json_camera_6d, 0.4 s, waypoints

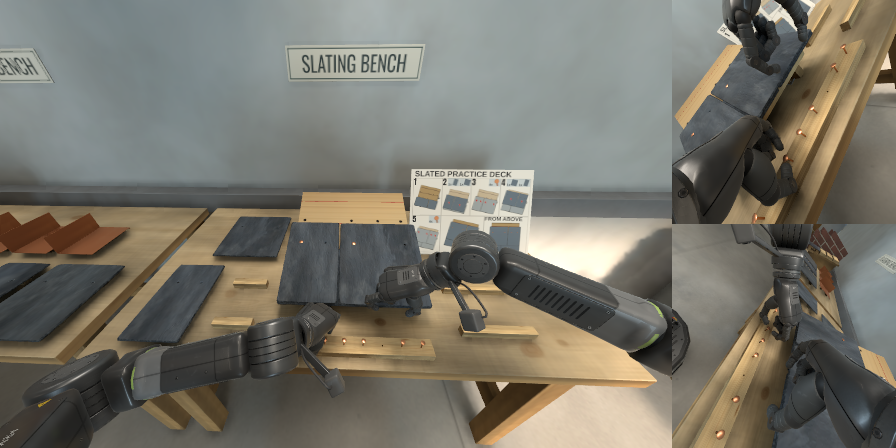R 124 195 504, 1 73 68, -99 -10 12, 39, tips 15 8 120, 15 81 114, 7 43 74, -10 41 66, -22 39 59. L -28 271 528, -3 72 69, -56 56 -61, 11, tips 18 -29 106, 17 -66 107, 7 -44 74, -10 -40 66, -21 -39 59. Base. Head 3 28. Camera 1330, -1 -83 -56
{"right": {"position": [0.124, 0.195, 0.504], "rotation": [-0.154, 0.672, -0.725, -0.988, -0.096, 0.121], "gripper": 0.039, "thumb": [0.015, 0.008, 0.120], "index": [0.015, 0.081, 0.114], "middle": [0.007, 0.043, 0.074], "ring": [-0.010, 0.041, 0.066], "little": [-0.022, 0.039, 0.059]}, "left": {"position": [-0.028, 0.271, 0.528], "rotation": [0.828, 0.401, -0.392, -0.560, 0.560, -0.610], "gripper": 0.011, "thumb": [0.018, -0.029, 0.106], "index": [0.017, -0.066, 0.107], "middle": [0.007, -0.044, 0.074], "ring": [-0.010, -0.040, 0.066], "little": [-0.021, -0.039, 0.059]}, "base": [0.000, 0.000, 0.000], "head": [0.051, 0.489]}

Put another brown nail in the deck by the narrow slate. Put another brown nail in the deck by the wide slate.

{"right": {"position": [0.132, 0.208, 0.503], "rotation": [-0.372, 0.639, -0.673, -0.928, -0.241, 0.284], "gripper": 0.017, "thumb": [0.018, 0.026, 0.106], "index": [0.017, 0.070, 0.108], "middle": [0.007, 0.043, 0.073], "ring": [-0.010, 0.041, 0.065], "little": [-0.021, 0.039, 0.060]}, "left": {"position": [-0.028, 0.270, 0.528], "rotation": [0.828, 0.401, -0.391, -0.560, 0.560, -0.610], "gripper": 0.010, "thumb": [0.018, -0.029, 0.106], "index": [0.017, -0.066, 0.107], "middle": [0.006, -0.044, 0.074], "ring": [-0.010, -0.041, 0.065], "little": [-0.021, -0.039, 0.059]}, "base": [0.000, 0.001, 0.001], "head": [0.051, 0.489]}
